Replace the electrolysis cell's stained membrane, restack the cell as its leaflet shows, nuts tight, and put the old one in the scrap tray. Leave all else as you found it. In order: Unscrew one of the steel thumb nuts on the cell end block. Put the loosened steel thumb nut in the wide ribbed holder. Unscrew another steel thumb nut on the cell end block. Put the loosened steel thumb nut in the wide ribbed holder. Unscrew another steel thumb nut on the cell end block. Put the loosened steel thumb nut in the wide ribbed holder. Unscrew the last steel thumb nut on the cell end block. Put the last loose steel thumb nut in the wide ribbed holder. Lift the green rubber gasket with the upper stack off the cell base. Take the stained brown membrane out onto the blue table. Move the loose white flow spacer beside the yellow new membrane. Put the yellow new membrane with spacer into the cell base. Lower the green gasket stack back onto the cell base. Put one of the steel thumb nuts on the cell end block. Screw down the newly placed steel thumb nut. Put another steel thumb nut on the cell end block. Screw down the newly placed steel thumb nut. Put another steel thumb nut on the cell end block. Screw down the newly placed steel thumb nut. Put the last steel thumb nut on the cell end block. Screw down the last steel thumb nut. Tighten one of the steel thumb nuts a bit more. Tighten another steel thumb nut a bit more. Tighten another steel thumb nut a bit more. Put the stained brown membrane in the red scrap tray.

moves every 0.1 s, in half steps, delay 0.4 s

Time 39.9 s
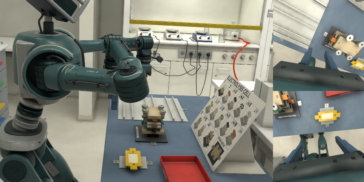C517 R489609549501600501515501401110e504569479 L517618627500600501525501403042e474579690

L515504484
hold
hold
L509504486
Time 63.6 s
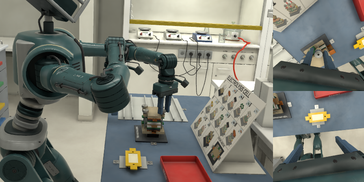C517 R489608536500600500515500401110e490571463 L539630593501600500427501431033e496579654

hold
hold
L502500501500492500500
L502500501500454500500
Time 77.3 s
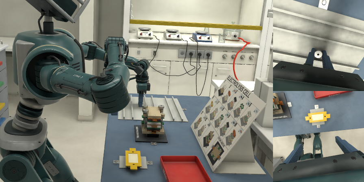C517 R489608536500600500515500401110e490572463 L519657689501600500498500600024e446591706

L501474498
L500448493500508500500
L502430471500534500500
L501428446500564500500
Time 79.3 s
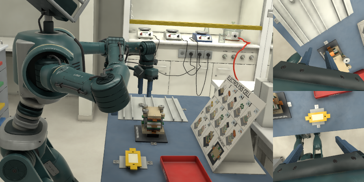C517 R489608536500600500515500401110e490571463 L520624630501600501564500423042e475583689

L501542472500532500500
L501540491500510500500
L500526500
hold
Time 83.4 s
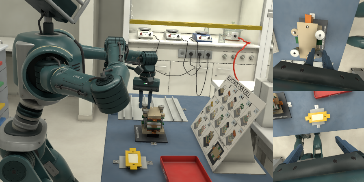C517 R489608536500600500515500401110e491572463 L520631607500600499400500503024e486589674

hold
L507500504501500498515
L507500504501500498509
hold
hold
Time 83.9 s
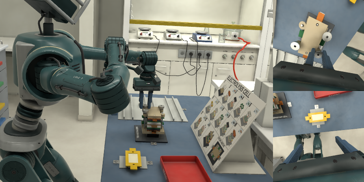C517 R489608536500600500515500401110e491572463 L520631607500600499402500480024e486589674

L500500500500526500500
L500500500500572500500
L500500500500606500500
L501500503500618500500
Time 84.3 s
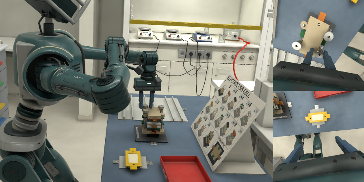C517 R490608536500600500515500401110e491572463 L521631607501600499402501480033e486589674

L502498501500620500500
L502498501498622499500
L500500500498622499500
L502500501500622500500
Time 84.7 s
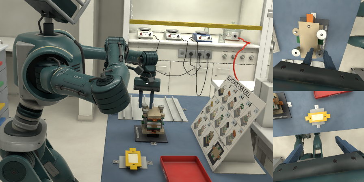C517 R489608536500600500515500401110e491572463 L521631607501600500403501524033e487588674

L500500500500622500500
L500500500500622500500
L500500500500622500500
L500500500499620502500
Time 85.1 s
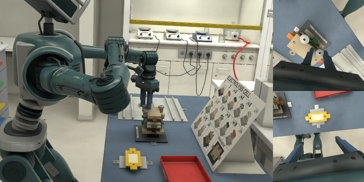C517 R489608536500600500515500401110e491572463 L521631607501600500455501589033e487587674

L500500500499620502500
L500500500498622499500
L500500500498622499500
L500500500500622500500
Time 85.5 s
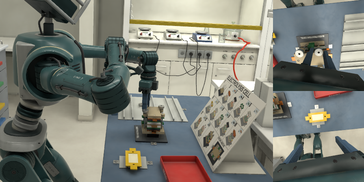C517 R489608536500600500515500401110e491572463 L521631607501600500540499592033e487585674

L500500500500620500500
L500500500500620500500
L502500501500622500500
L502500501500622500500
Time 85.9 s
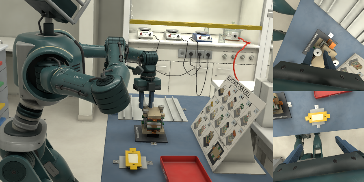C517 R489608536500600500515500401110e491572463 L521631607501600500596499529033e487584674

L502500501500622500500
L502500501499620502500
L500500500499620502500
L500500500500622500500
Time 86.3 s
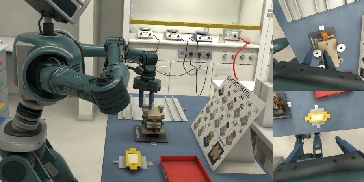C517 R489608536500600500515500401110e491572463 L521631607501600500584499445033e487584674

L498500499500622500500e500490500
L500500500500622500500
L500500500500596500500
L500502500500550500500
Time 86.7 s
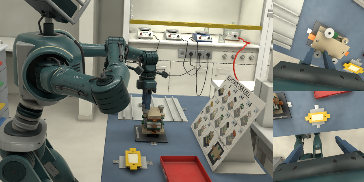C517 R489608536500600500515500401110e491572463 L521631607501600500513500401033e487583674

hold
hold
hold
L500500500500500500467
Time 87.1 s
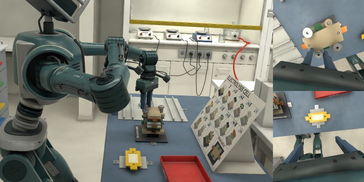C517 R489608536500600500515500401110e491572463 L521631607501600500436501423033e487581675

hold
hold
L502500504500498500500
L502498504500472500500
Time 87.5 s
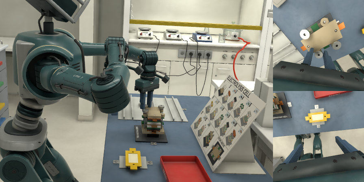C517 R489608536500600500515500401110e491572463 L521631607501600500432501427033e487581675

L502498504500426500500
L502498504500392500500
L502498501500380500500
L500498500500378500500
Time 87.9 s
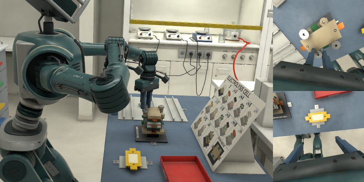C517 R489608536500600500515500401110e490572463 L521631607501600500433500426025e487581675

L501498498500378500500
L499498497500378500500
L500498496502380501500
L502498494502380501500
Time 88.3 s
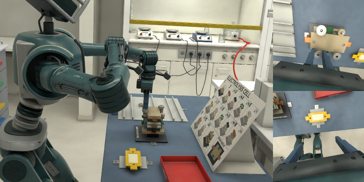C517 R489608536500600500515500401110e491572463 L521631608501600500501500400025e487582675

L503498492500378500500
L504498490499378497500
L505498489499378497500e504500493
L506498490499380497500e504500493
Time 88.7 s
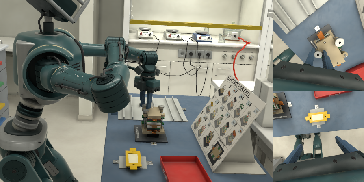C517 R489608536500600500515500401110e491572463 L520631608500600501577500437025e486583675

L509498489499378497500e503502495
L511500490498378496500e502502497
L514500490498378496500
L513500491499378494500
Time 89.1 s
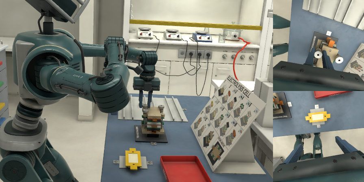C517 R489608536500600500515500401110e491572463 L520631609500600501598500519025e486584675

L514500492500378496500
L516500493500378496500
L517500496502378494500
L517500496502378494500
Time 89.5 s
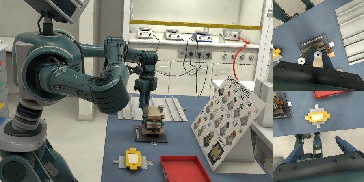C517 R489608536500600500515500401110e491572463 L519631608498600501550500587025e486584674

L515498498502378494500
L514498500502376497500
L513498501502376497500
L512498503502378497500
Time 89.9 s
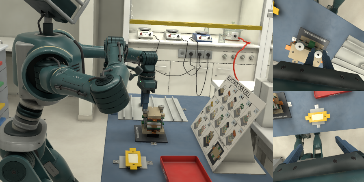C517 R489608536500600500515500401110e491572463 L519631607499600500466500594025e487586674

L512498503504378498500
L510498504504404498500
L510498504504450498500
L508500503501486498500
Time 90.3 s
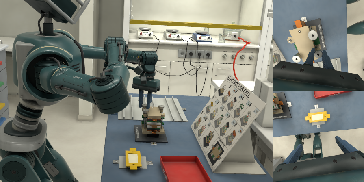C517 R489608536500600500515500401110e491572463 L520631607500600499406500534025e486588674

hold
hold
L507500504501500498514
L507500504501500498508
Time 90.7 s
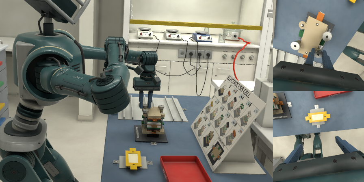C517 R489608536500600500515500401110e491572463 L520631607500600499402500480025e487589674

hold
hold
L500500500501526498500
L501500498500570500500
L500500500500604500500
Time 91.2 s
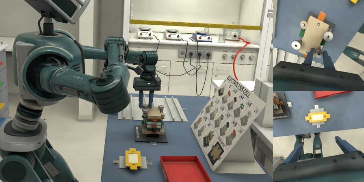C517 R489608536500600500515500401110e491572463 L521631607501600500402500480035e486588674

L502498501498616499500
L502498501498618499500
L502500501500618500500
L500500500500616500500
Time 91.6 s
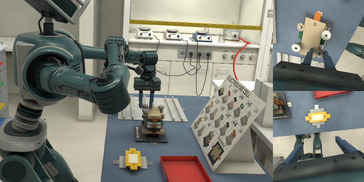C517 R489608536500600500515500401110e491572463 L521631607501600500400501501033e487588674

L500500500500616500500
L500500500500618500500
L500500500500618500500
L500500500497616501500
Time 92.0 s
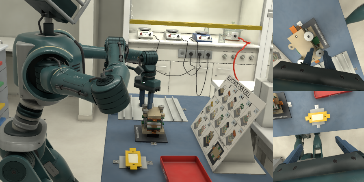C517 R489608536500600500515500401110e491572463 L521631607501600500434501575033e487587674

L500500500497616501500
L500500500500618500500
L500500500500618500500
L500500500500616500500
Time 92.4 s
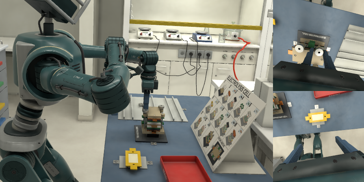C517 R489608536500600500515500401110e491572463 L521631607501600500512500599033e487586674

L500500500500616500500
L500500500498618499500
L500500500498618499500
L502500501500616500500
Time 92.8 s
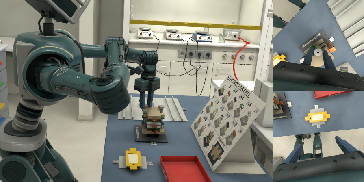C517 R489608536500600500515500401110e491572463 L521631607500600500582500557033e487585674

L502500501500616500500
L502500501500616500500
L502500501500618500500
L502500501500618500500
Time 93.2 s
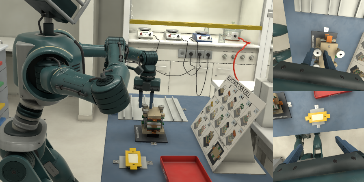C517 R489608536500600500515500401110e491572463 L521631607501600500597499477033e487584674

L500500500499616502500
L500500500499616502500
L500500500500618500500e501492498
L500500500500618500500
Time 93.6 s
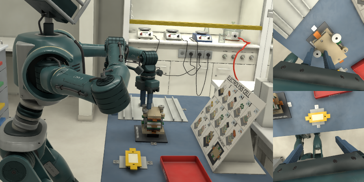C517 R489608536500600500515500401110e491572463 L521631607501600500548500412033e487583674

L500500500500616500500
L500500500500592500500
L500500500500548500500
hold
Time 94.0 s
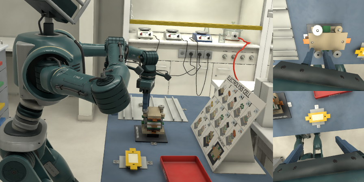C517 R489608536500600500515500401110e491572463 L521631607501600500467500406033e487582675

L500500500
hold
L500500500500500500467
hold
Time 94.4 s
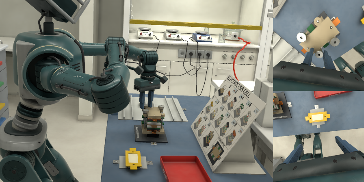C517 R489608536500600500515500401110e491572463 L521631607501600500418501443033e487581675

hold
hold
L505500503501474498500
L505500503501430498500
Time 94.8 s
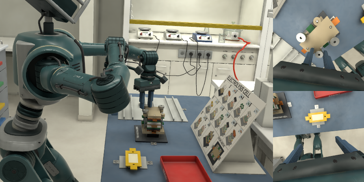C517 R489608536500600500515500401110e491572463 L520631607500600500417500444027e487581674

L505500503501394498500
L503500502501382498500
L502500501501382498500
L503500499501382498500
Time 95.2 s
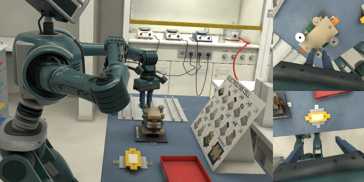C517 R489608536500600500515500401110e491572463 L520631607500600500421500439025e487581674

L501500498501382498500
L502500497500382500500e502498497
L502500497500380500500
L502500494500380500500
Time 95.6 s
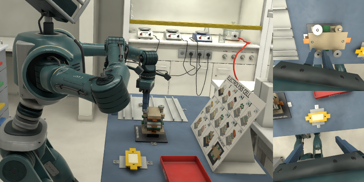C517 R489608536500600500515500401110e491572463 L521631608501600500487500401025e487582675

L503500492501382498500
L503500492501382498500
L505500492498382499500
L506500490498382499500
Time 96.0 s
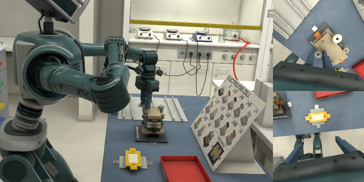C517 R489608536500600500515500401110e491572463 L520631608501600500565500424025e486582675

L508500491498382499500
L508500491499380497500
L510500492499380497500
L511500493499380497500
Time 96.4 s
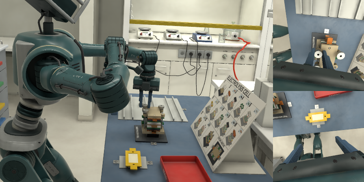C517 R489608536500600500515500401110e491572463 L520631609500600501600500497025e486583675

L511500493500380496500
L513500494500382496500
L513500494500382496500
L514500497500380496500
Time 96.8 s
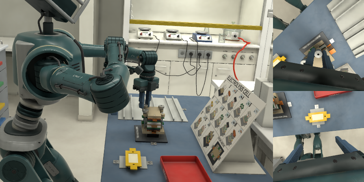C517 R489608536500600500515500401110e491572463 L519631608499600501569500573024e487585674

L514500497500380496500
L513500499503380495500
L513500499502382497500e502500497
L512500500502380497500e502500497
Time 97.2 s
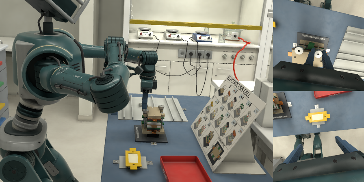C517 R489608536500600500515500401110e491572463 L519631608499600500492500600024e487586674

L512500500502380497500e502502497
L511500502502380497500e501502498
L509500501501406498500
L509500501501452498500
